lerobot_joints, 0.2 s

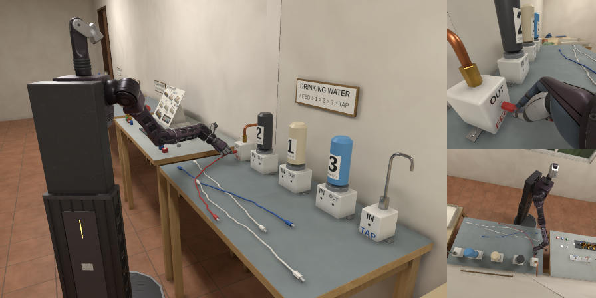R joints 35 9 51 61 -74 -65 130, 420 -584 53, 34 -62 -71, -87 -49 1, 0, tips 12 31 105, 14 45 106, 5 37 62, -8 34 55, -18 33 50. Torso joints 772. Base. Camera -1267 -605 636, 95 3 -32, 3 -100 -1
{"j1.pos": 35.1, "j2.pos": 8.8, "j3.pos": 51.2, "j4.pos": 60.5, "j5.pos": -73.8, "j6.pos": -65.4, "j7.pos": 130.1, "grip.pos": 0, "thumb_x.pos": 11.8, "thumb_y.pos": 31.0, "thumb_z.pos": 105.5, "index_x.pos": 13.6, "index_y.pos": 45.4, "index_z.pos": 106.1, "middle_x.pos": 5.4, "middle_y.pos": 36.5, "middle_z.pos": 62.2, "ring_x.pos": -8.5, "ring_y.pos": 34.0, "ring_z.pos": 55.3, "little_x.pos": -17.6, "little_y.pos": 32.9, "little_z.pos": 49.8, "t1.pos": 772.2, "forward.pos": 0.0, "left.pos": 0.0, "turn_left.pos": 0.0}

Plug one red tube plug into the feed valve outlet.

{"j1.pos": 36.5, "j2.pos": 10.6, "j3.pos": 50.8, "j4.pos": 56.9, "j5.pos": -74.3, "j6.pos": -65.1, "j7.pos": 131.6, "grip.pos": 0, "thumb_x.pos": 14.3, "thumb_y.pos": 49.0, "thumb_z.pos": 97.4, "index_x.pos": 17.6, "index_y.pos": 24.5, "index_z.pos": 96.6, "middle_x.pos": 5.4, "middle_y.pos": 36.5, "middle_z.pos": 59.7, "ring_x.pos": -8.5, "ring_y.pos": 34.0, "ring_z.pos": 53.3, "little_x.pos": -17.6, "little_y.pos": 32.9, "little_z.pos": 48.3, "t1.pos": 772.1, "forward.pos": -0.1, "left.pos": -0.1, "turn_left.pos": 0.0}
